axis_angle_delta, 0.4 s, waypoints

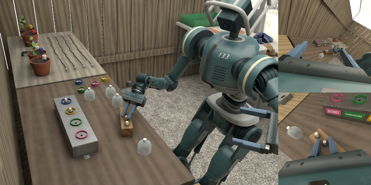R 494 -116 73, 64 48 -60, 60 -80 -1, 24. L 368 434 359, 63 -78 -7, -72 -61 32, 110. Base. Camera 925 881 825, -39 -78 -50, -90 42 4

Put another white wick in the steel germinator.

right position: 0.0 0.0 0.0; rotation: 0.23 0.88 -0.42 0.1; gripper: 1.0
base: 0.0 0.0 0.0
